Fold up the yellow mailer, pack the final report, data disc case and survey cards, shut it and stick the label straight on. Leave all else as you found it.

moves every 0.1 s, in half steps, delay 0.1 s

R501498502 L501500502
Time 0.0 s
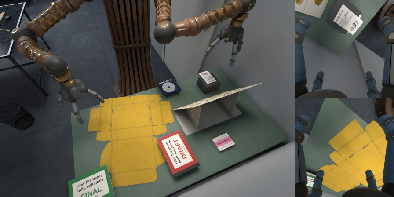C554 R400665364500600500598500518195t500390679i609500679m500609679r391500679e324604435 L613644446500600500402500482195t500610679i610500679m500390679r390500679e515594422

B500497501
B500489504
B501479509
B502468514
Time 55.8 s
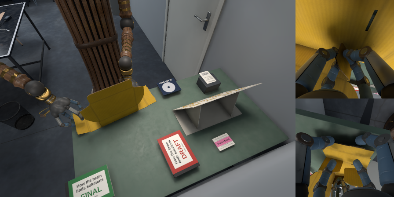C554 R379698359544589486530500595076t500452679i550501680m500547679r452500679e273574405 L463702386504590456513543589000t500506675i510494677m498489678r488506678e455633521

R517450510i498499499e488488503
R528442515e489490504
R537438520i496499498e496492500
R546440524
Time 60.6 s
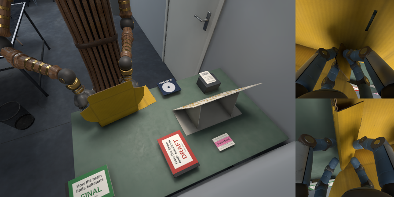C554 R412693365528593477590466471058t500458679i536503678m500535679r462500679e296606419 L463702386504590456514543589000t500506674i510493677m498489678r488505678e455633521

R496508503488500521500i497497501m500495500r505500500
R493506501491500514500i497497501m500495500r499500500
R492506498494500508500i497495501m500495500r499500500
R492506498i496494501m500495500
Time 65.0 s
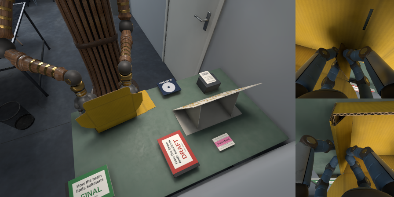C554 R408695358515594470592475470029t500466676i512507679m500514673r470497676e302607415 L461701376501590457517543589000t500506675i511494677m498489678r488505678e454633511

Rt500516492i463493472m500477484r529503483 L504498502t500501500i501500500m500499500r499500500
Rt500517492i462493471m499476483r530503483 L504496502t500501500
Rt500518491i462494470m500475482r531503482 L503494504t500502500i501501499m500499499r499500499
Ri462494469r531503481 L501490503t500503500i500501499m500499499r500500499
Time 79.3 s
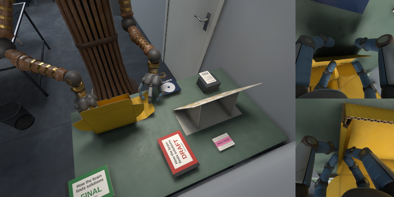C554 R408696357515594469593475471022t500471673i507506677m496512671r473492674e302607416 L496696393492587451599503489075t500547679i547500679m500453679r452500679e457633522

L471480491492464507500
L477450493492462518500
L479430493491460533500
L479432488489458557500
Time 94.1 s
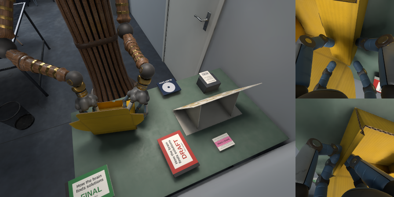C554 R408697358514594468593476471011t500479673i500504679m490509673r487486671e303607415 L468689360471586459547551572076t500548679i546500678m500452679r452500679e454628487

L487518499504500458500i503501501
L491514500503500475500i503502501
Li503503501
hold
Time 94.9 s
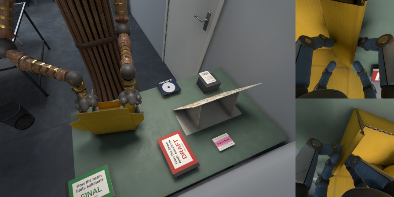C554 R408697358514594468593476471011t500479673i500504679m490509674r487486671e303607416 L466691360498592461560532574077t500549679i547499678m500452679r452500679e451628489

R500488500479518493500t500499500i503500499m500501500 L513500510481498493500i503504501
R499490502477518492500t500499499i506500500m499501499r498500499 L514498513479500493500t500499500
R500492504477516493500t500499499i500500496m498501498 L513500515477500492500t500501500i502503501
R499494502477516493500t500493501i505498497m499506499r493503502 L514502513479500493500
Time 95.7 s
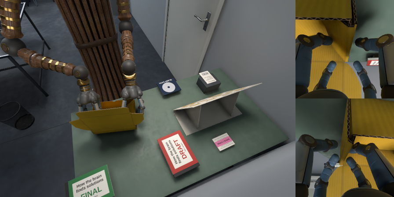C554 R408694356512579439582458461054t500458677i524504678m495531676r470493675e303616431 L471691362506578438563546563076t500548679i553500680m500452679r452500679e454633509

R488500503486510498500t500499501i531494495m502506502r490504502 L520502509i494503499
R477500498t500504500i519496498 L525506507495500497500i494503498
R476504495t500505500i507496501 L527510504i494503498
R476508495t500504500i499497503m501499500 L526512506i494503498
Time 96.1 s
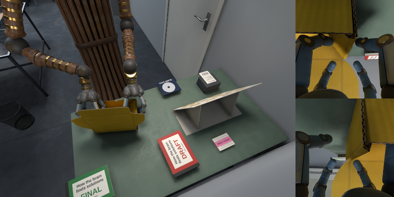C554 R405693356509572431578452460083t500447679i564500672m499549679r453499679e302618436 L474691363509572431564549559076t500548679i550500680m500452679r452500679e455633515

R474504494t500504500i494497505 L526508506i494504498
R470502493i489498505 L528504506
R468500492i486498504m498495499 L528502506
R466498488i482497503m497491499 L532502508i490508498
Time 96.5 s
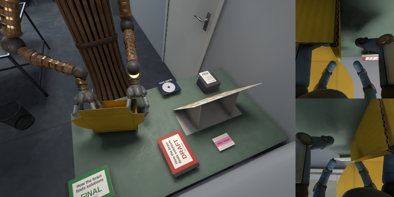C554 R401694355510572431578451460083t500452679i566500676m503554680r453500679e298616435 L478693363508572431564549559076t500548679i552496679m500452679r452500679e455633515

R468498487i478495501m496488498 L530502507i486509497
R472498489i474493499m495486497 L530502507i481513497
Ri471491497m495483496 Li476516496
R481500493i467490495m498483496 Li472520495
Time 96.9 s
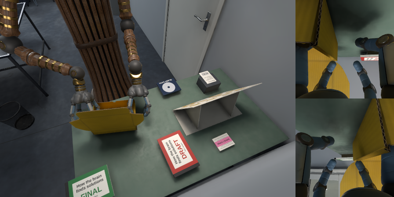C554 R397693354510572431577450460085t500452679i567505682m500556681r453500679e295615435 L480693364507572431563550559076t500548679i562486680m500452679r452500679e455633515

Ri465490492m498481495 Li469523493
Ri462489491m499480495 Li466524492
Ri460488489m500479495 Li463526490
R476500491i458488487m501478494 L528502506i461527489
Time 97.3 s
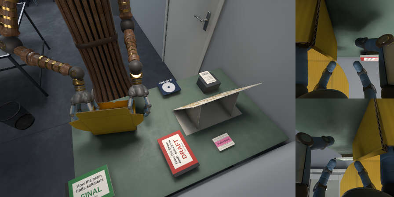C554 R397693354511572431577450460083t500452679i564505683m498555680r453500679e295615436 L480693363507572430563551559076t500548679i562485680m500452679r452500679e455633515

R467498489i456487485m502477494 L532502508i460528487
R466498488i454487483m503477493 L533502509i458530486
Ri452486481m503476493 Li456532484
Ri449486479m503475492 Li453533483
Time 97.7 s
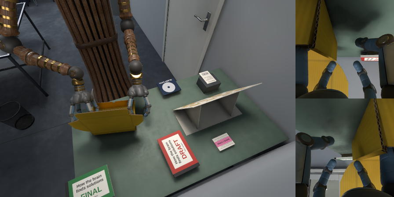C554 R397693354512572431576449460082t500452679i563504682m498554680r453500679e294614436 L480692363507571430563551559076t500548679i561485680m500452679r452500679e455633515

Ri448485478m503474492 Li452535481
Ri447485478m504473491 Li450536479
R466502488i447485477m505473491 L538504509i449538478
R461504489i447485477m505472491 L541506511i449539477
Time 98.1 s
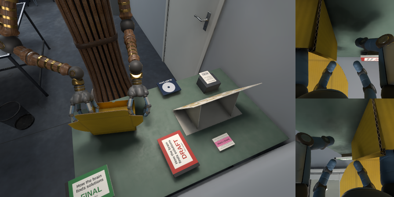C554 R397693354512571431576449460081t500452679i561503682m497552680r453500679e294614436 L479692363506572430562552559076t500548679i559484680m500452679r452500679e455633515

Ri447484477m505472491
R461504489m505471490 L541504511m501502500
Ri446483477m506471490 Lm501503500
Rm506470490 Lm501504500
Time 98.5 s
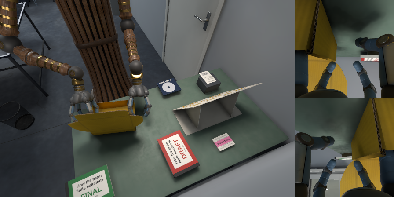C554 R397693353512571431575448460080t500452679i561503682m498552679r453500679e294614436 L480693363506571430562552558078t500548679i558483680m499450679r452500679e455633515

Ri446483476m506469489
R467504491501504512500m507470489 L536502508502496490500i451541477
R471502495501518512500i447483476m507469489 L530500512502484492500m500499500
R474502499503528512500m507469489 L524498515502474492500m500499500
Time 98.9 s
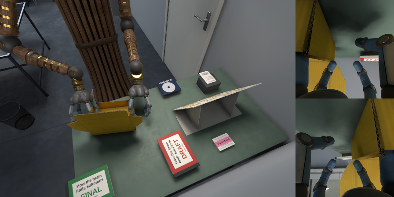C554 R397693353512571430575447459079t500452679i560501682m498550679r453500679e294615437 L480693364507572431562551560075t500548679i556483679m500453679r452500679e455633514

R474510499503520512500 L526504514
R471518495m506468488 L531512510500494491500
R470526493 L532520508
R469532490505502513500i451491478 L532524506502498492500
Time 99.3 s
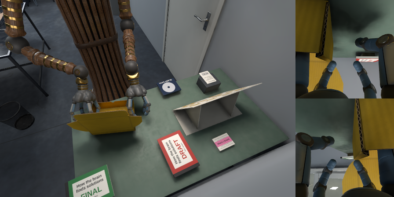C554 R398693355503570429569447451078t500452679i556494681m500549678r453500679e300619440 L479694365515572432555551566076t500548679i553486679m500453679r452500679e455633515

R467536489 L532526506
R468540487m509468490 L532530506
R467542485i456492478 L531532505m505499500
R468544483i458493479m512466490 L531532505i461540481m506499500
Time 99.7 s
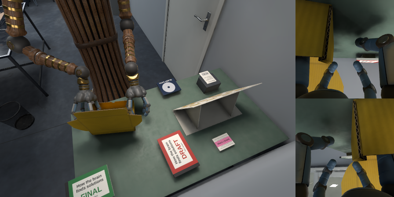C554 R399695356505568427568444453079t500452679i550496680m493551677r453500679e301619441 L478696365514571431554552566075t500548679i547484676m494453679r452500679e455633515

Ri460493480m514464491 L531532504i463541482m507500500
R465540481i461494480m514463490 Li464542483m508500501
Ri463494481m515460489 Li466543485m510500501
Ri464494481m515459488 Li467543486m512500501
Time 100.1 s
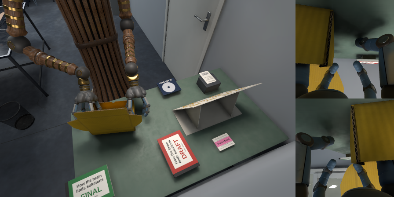C554 R399696356506569428568445453082t500452679i545497678m495554679r453500679e302619441 L478697365514571431554553565076t500548679i543482674m491452678r452500679e455633515

Rm516458488 Lm513500501
Ri465494482m517458488 Li468544487m515501501
Rm517458487 Li468544488m516501501
R476518480i468491484m504470488 L524520500i469545488m516502501
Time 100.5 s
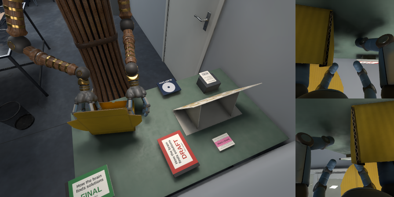C554 R399698356505571429568446451071t500452679i543501676m510542678r453500679e302620441 L478697365514571431554553565077t500548679i544481675m492451678r452500679e455633515

R489502482i471489487m496481491 L512512499i469546488m517502500
R496490480i474488489m494488494 L506502496i469546489m518502500
R502480481t500497501i478490491m492495497 L503492493i470545489m519502500
R506472483t500499501i482492493m492503501 L498484490i471542488m521498500
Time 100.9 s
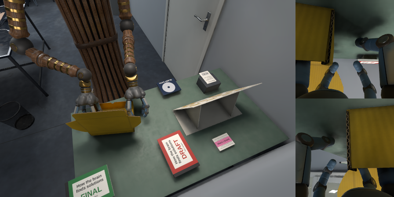C554 R400698354501573432570451448051t500453678i534499673m515523671r453500679e306621440 L477696363515572432554552566073t500548679i544484677m492455679r452500679e455633514

R513470486i487493495m492508503 L494480489i471539487m522493500
R518470486t500501500i492495498m493513505 L490482489i471533485m522488502
R524472487i496496500m493517506 L485482491i471527484m523483503
R524474491i499496501m496517505 L486478491i480518487m503492502
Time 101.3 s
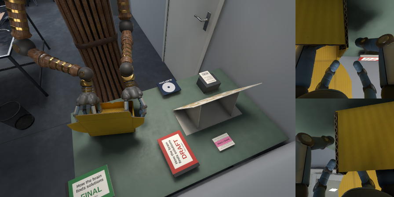C554 R404693351499572431571451449058t500452679i530495673m507530674r453500679e310622439 L473692359517572432554551567070t500548679i538514677m506458678r452500679e454633511

R523472498i501497501m496516504 L485474495i490509492m491499500
R515478500i503498501m497510502 L487480499i499502498m489502500
R507490503i508504502m497504501 Li511496505m490502500
Ri510504502m498500500 Li518490508
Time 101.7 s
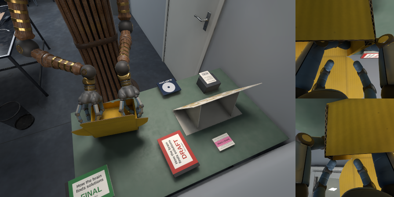C554 R409688350499572431571452449076t500452679i533493676m502548679r453500679e314623438 L469687358518572433556549567077t500548679i522526667m506451679r452500679e453633510

Ri511502502 Li519487508
Ri510503502 Li516485506
Ri509503502 Li510488504
Ri507504502 Li506489502
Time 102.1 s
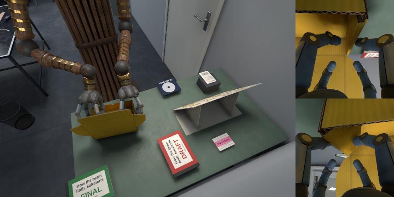C554 R409688350499572431571452449077t500452679i545497678m500548679r453500679e314623438 L469687358518572433556549567076t500548678i542513676m500452679r452500679e453633510

Li503492501
hold
Ri501500500
hold
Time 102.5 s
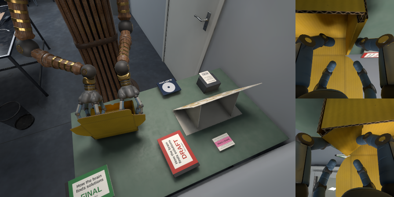C554 R409688350499572431571452449077t500452679i551501680m500548679r453500679e314623438 L469687358518572433556549567076t500548678i548501678m500452679r452500679e453633510

Ri499500500
R497502496500492500500i499500500 L506502507500502500500
R485514480500470500500i498499499 L520514514500506500500
R470522470500458500500 L531522519500510500500
R466518478500470500500i498498499 L530518516
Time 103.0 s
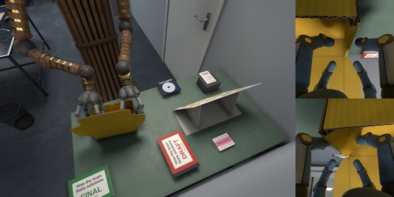C554 R408689348505572431576452456077t500452679i550502679m500548679r453500679e309620435 L471689359517572432558549566076t500548678i548501678m500452679r452500679e453633511

R473510492 L524508509
R478506499i498497500 L523508508
R479506497i497497500 L524512509i498503500
R479506497i495497500 L527510508i498505500
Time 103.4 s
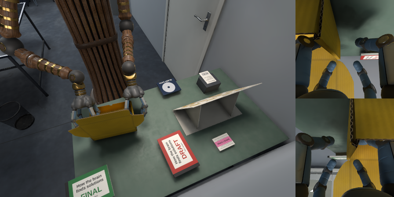C554 R402692345515572432581452466076t500452679i551502679m500548679r453500679e299615431 L476691361514572432559549564076t500548678i549496679m500452679r452500679e454633512

R478504496i494497499 L527506508i498506500
R474500494i492495499 L529504509i496507500
R472500494i490493498m500497499 L529506509i492512500
R475500493i487492497 L527506508i489515499
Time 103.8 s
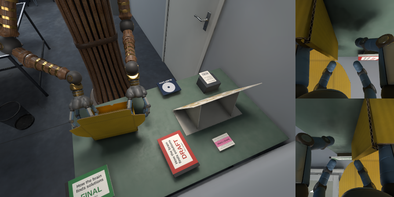C554 R399693345516572432580451466079t500452679i555507680m500551680r453500679e296613432 L480692362513572432559550564076t500548679i556489679m500452679r452500679e455633513

R477502492i484490496m499494499 L523506507i485519498
Ri480488495m498492498 Li482521497
Ri478486494m497491498 L519506507i479523496
Ri476485494m497490498 Li476524496
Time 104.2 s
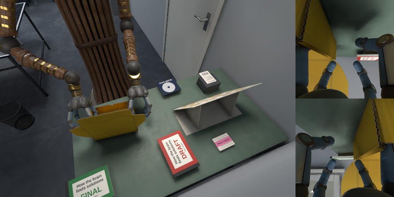C554 R398693344517572432580450467081t500452679i559510681m502553680r453500679e295613432 L481692362512572432558551564076t500548679i560487680m500452679r452500679e455633513

R481500493i474483493m497489498 Li474526495
R480500495499506506500i473482492m497488497 L519506507501502494500i472527493
R478500499499522506500i471481491m496487497 L520506505501508494500i471528492
R476502500501530507500i469481490m496487497 L522508504502512492500i470528491
R475510497501522507500i468481489m495486497 L523514507502510492500i469529490
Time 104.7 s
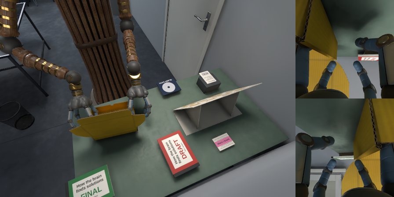C554 R398693345513571431577449462081t500452679i557507680m502553680r453500679e297615434 L480692361510572431559551562076t500548679i557489680m500452679r452500679e455633513

R473518492i467481488m494484496 L524522509i467530489
R471526491i467480487m493483496 L524528509i467532488
R472532489502504510500i467480487m494481496 L525530507i468534488
R471536486i468479487m496479496 L523534507i469537488
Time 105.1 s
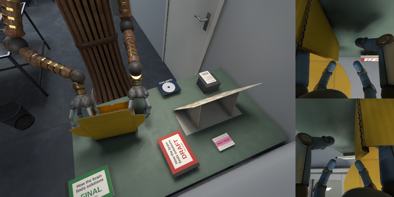C554 R399694346509570430573448457083t500452679i552505679m500555679r453500679e301618437 L480693361507572430562552559077t500548679i552487678m500451679r452500679e455633512

R470538484i471478487m498478496 L524538505i470539488
R470540484m501476495 L525540503i472541489m503504500
R468540483i476477489m501473494 L525540503i474543489m505505499
Ri478476490m502471494 L528540502i475544490m506506500
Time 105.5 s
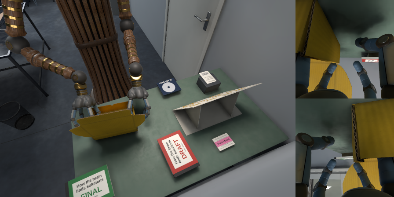C554 R400696347511569428573445459085t500452679i543506677m493557679r453500679e302619438 L479695362506571429562553558080t500548679i545485676m495448679r452500679e455633512

R465536481i480475491m504470494 Li477544490m507507500
Ri481474491m506468493 Li478544491m508508500
Ri483473492m507467492 Li479545491
Ri484473492m508465492 Li480545492m509509500
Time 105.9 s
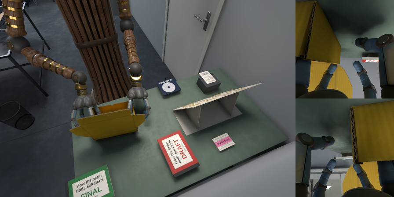C554 R401696347511569428572445459085t500452679i541505677m491557679r453500679e302619438 L478696362505570429562553558080t500548679i543485676m494448679r452500679e455633512

Ri485472492m509463491 Li481545492m510510500
R465534479i486471493m510462490 L528536502i482545492m511511500
R474528481i487470493m511461489 L519530498i482545492m512512499
R486522482i488469493m512460489 L508522493i483545492m513512499
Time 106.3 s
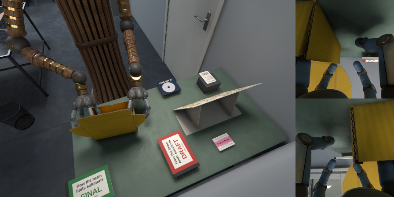C554 R401696347511568428572445459084t500452679i542504677m492556680r453500679e302619438 L478696362506570429562554558080t500548679i544485677m494448679r452500679e455633512

R491514481i489470493m513461488 L501512487i484544492
R494506480i490474494m514464488 L503504484i485540493m514508499
R490500480i491477494m515468488 L509490485i489535494m502501499
R489494482i490484495m515473489 L518484489i490529494m495494500
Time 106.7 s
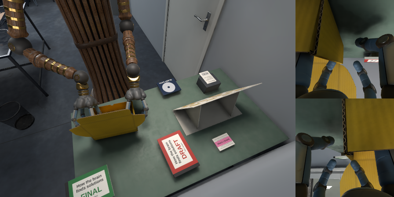C554 R403694345509569429573446457070t500452679i544489677m494542678r453500679e305620437 L475695359507572430562552559069t500548679i541502676m507459678r452500679e454633510

R501498474504498511500i488489496m515478490 L535490496502494492500i490526493m493493501
R520504467502492510500i486494496m511484492 L550498501499490493500i488520494m494494501
R537508458502486510500i484499496m509490495 L565502504501488494500i486517493
R551510451500484509500i483501496m507494497 L575504504501486494500i485515493
